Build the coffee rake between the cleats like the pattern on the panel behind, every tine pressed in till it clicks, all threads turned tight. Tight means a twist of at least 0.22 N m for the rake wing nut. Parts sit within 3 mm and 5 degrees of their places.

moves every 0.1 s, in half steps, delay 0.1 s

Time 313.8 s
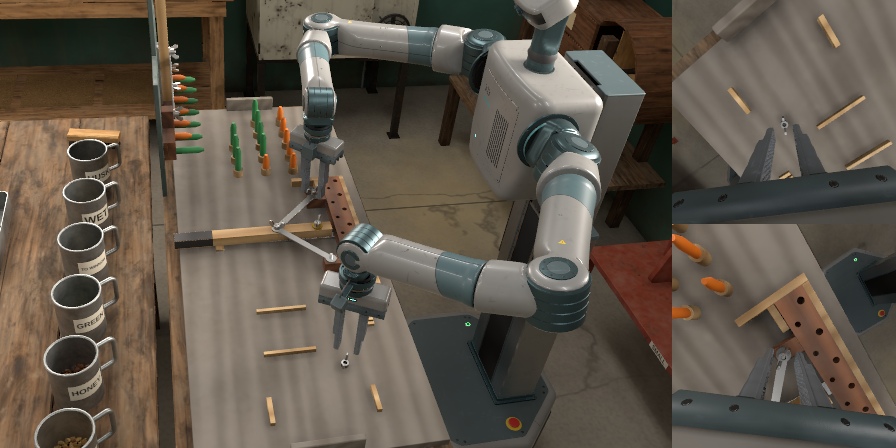C540 R508784623500600501587500451036e509715708 L530780493500600500404500526030e606697457

R520488524500482500500
R527496541500476500500
R531498544498474500500
R544498526498474500500
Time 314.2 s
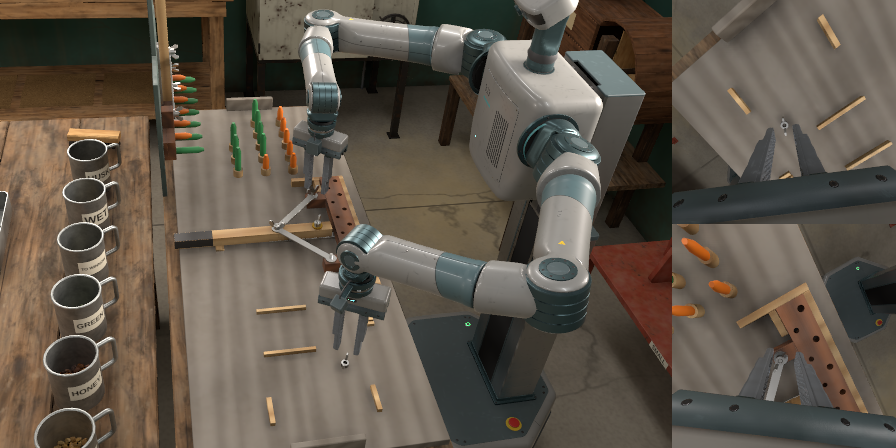C540 R512783628500600501592500462036e510714712 L530780493500600500404500527030e606697457

R556498504500472500500
R549500484500472500500
R531500475500472500500
R509500461500472500500e485494457
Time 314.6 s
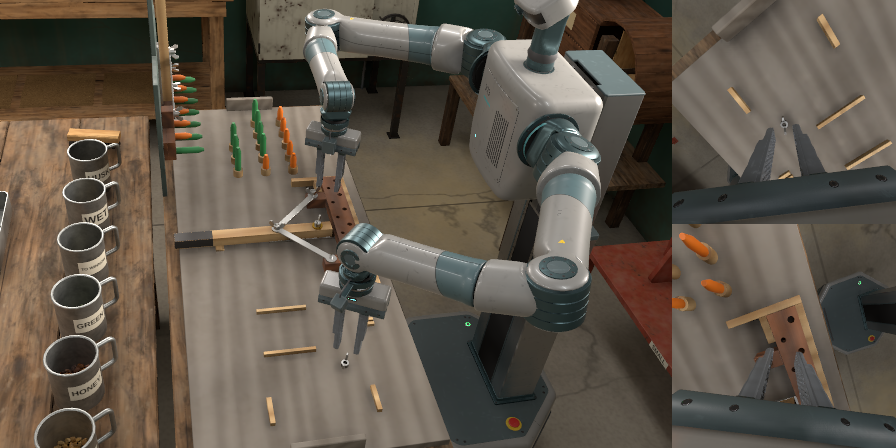C540 R519783627500600500597500477036e510714711 L530780493500600500404500526030e606697457

R496498451500472500500
R490498450500474500500
R489498456500474500500
R470498476500474500500
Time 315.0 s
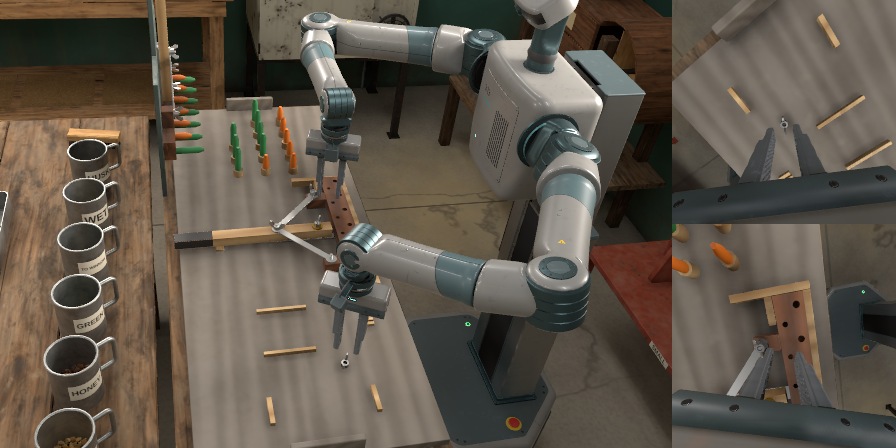C540 R518783619500600501600500493036e507713703 L530780493500600500404500527030e606697457

R450498495500472500500
R449498515498472500500
R460498530498472502500
R478498547498474502500
